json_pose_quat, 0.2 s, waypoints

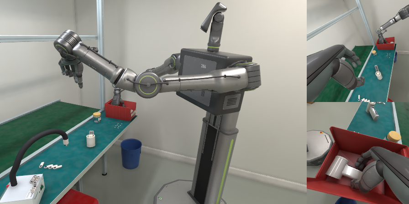R 305 -722 38, -43 7 -90, 73 61 -31, 47, tips 17 22 148, 27 87 149, 7 88 149, -12 49 71, -26 48 64. L 717 -166 479, -15 -18 -97, -1 98 -18, 42, tips 18 -26 147, 28 -86 149, 8 -86 149, -12 -48 78, -25 -47 71. Camera 829 779 731, -45 -82 -35, -88 46 7
{"right": {"position": [0.305, -0.722, 0.038], "rotation": [0.215, -0.437, -0.871, 0.068], "gripper": 0.047, "thumb": [0.017, 0.022, 0.148], "index": [0.027, 0.087, 0.149], "middle": [0.007, 0.088, 0.149], "ring": [-0.012, 0.049, 0.071], "little": [-0.026, 0.048, 0.064]}, "left": {"position": [0.717, -0.166, 0.479], "rotation": [0.073, 0.000, -0.993, 0.091], "gripper": 0.042, "thumb": [0.018, -0.026, 0.147], "index": [0.028, -0.086, 0.149], "middle": [0.008, -0.086, 0.149], "ring": [-0.012, -0.048, 0.078], "little": [-0.025, -0.047, 0.071]}}

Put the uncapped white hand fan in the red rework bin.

{"right": {"position": [0.305, -0.722, 0.046], "thumb": [0.018, 0.024, 0.148], "index": [0.027, 0.088, 0.149], "ring": [-0.012, 0.049, 0.076], "little": [-0.025, 0.047, 0.068]}, "left": {"little": [-0.025, -0.047, 0.070]}}
